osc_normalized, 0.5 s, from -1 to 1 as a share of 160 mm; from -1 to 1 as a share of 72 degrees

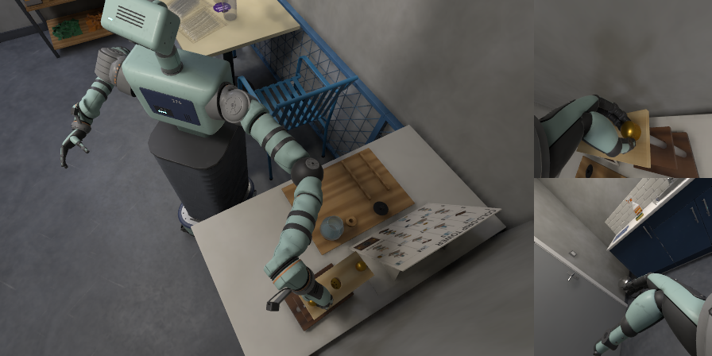R 298 -335 196, 67 73 -10, 69 -67 -28, 81, tips 13 -10 103, 18 89 104, 3 90 105. L 508 603 305, 0 1 -100, -3 -100 -1, 17, tips 9 -24 104, 20 -55 104, 5 -52 103. Base. Camera 629 492 1115, -46 -13 -88, -31 95 3

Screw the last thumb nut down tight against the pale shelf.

[-0.008, 0.004, 0.004, 0.000, 0.000, 0.000, -1.00, 0.000, 0.000, 0.000, 0.000, 0.000, 0.000, 0.000, 0.000, 0.000, 0.015, 0.012, -0.001, -0.007, -0.004, -0.796, 0.97, -0.005, 0.040, 0.021, 0.000, -0.012, 0.003, 0.002, -0.021, 0.010, 0.000, 0.000, 0.000]
